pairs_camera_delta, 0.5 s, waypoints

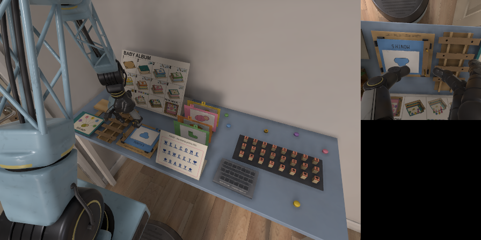R -248 13 895, 4 68 73, -90 -29 33, 56, tips 0 -39 171, 30 116 164, 0 40 174, -30 112 168. Base. Camera 1540, -4 -68 -73

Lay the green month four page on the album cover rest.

grip=+96 thumb thumb_x=+0 thumb_y=-54 thumb_z=+5 index index_x=+0 index_y=-25 index_z=+14 middle middle_x=+0 middle_y=+50 middle_z=+4 ring ring_x=+0 ring_y=-16 ring_z=+9 | base forward=+0 left=+0 turn_left=+0.0
